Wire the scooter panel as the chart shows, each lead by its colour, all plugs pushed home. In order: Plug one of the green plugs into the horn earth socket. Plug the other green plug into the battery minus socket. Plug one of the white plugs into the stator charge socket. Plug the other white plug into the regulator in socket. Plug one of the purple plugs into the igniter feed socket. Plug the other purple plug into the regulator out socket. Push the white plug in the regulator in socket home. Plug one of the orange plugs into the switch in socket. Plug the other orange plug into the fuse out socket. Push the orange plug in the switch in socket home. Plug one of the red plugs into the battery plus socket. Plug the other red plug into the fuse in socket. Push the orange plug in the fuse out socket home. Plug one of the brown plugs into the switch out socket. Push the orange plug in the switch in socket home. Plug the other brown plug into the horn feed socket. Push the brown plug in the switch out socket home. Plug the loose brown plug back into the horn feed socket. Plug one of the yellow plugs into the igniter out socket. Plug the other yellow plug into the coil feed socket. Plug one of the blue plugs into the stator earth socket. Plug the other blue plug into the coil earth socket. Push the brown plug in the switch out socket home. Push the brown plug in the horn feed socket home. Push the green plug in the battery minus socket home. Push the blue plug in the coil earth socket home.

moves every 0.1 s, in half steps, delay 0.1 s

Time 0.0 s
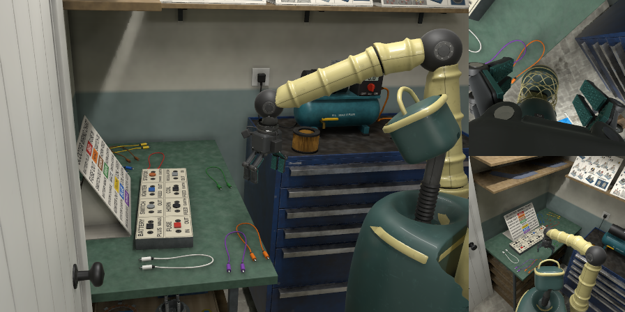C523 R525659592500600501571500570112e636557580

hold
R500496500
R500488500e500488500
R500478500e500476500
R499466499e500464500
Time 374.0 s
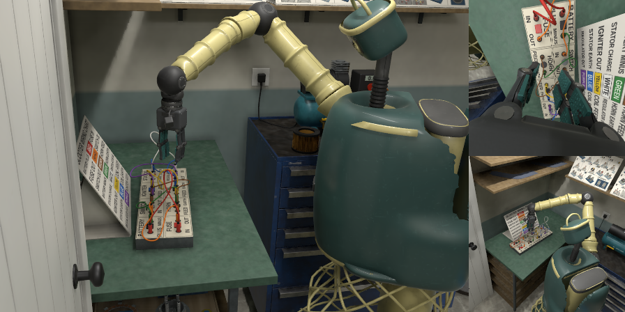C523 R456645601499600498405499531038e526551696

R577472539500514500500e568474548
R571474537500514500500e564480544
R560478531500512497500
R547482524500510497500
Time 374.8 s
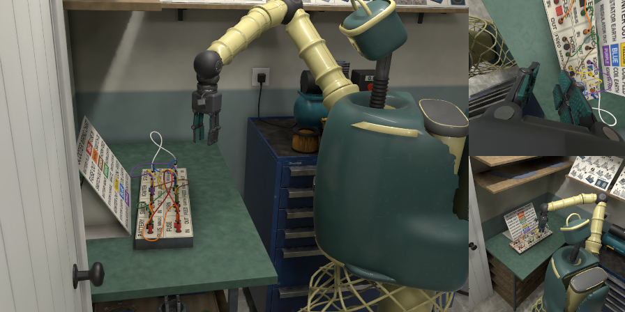C523 R478637613498600497411499545038e545545709

hold
hold
hold
R493504507501506499482
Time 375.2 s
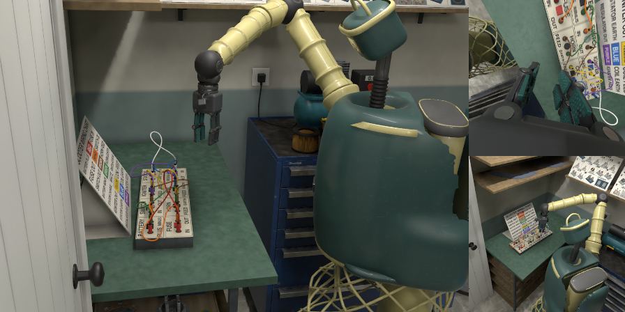C523 R478637613498600497411500545038e545545709

R485512518501512499500
R470524535500524500500
R461534548500536500500e496510510
R454538555501542499500e493510507
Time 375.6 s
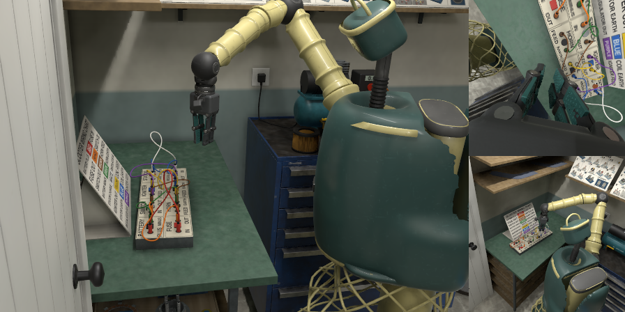C523 R473640618499600498417500556020e544546710

R451540558501544499500e492508503
R451540558503544500500e490508501
R452542560504546499500
R455550557501544499500
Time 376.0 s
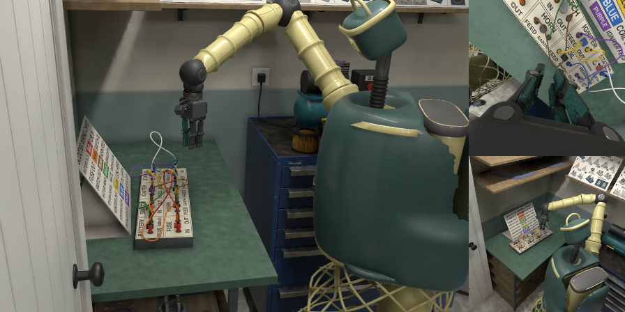C523 R463649631499600499440500580020e542548710

R461558551501540499500
R469566540503528500500e475520500
R477570528501514501500
R486566517501506501500
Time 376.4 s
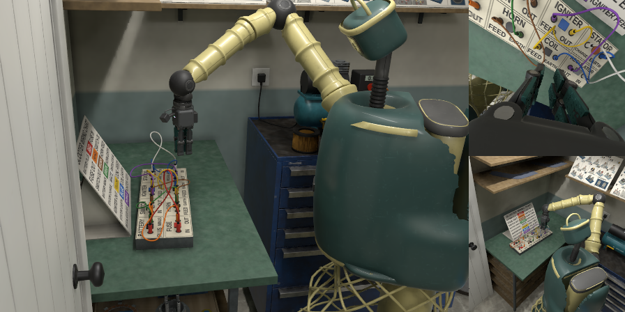C523 R455662641501600500462500593020e537552710

R492554509501504501500
R499534501
R499516499
R500506500499502501500
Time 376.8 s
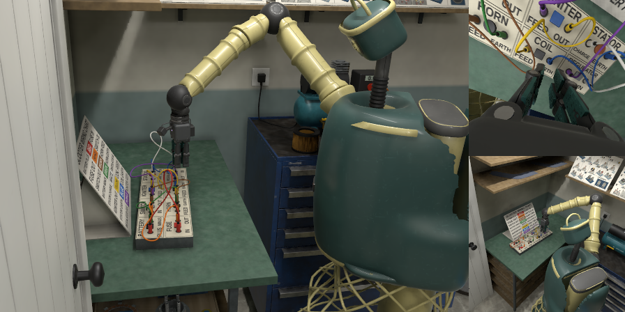C523 R453672643500600500464500593020e533554709

R500506500
R500504500
hold
hold
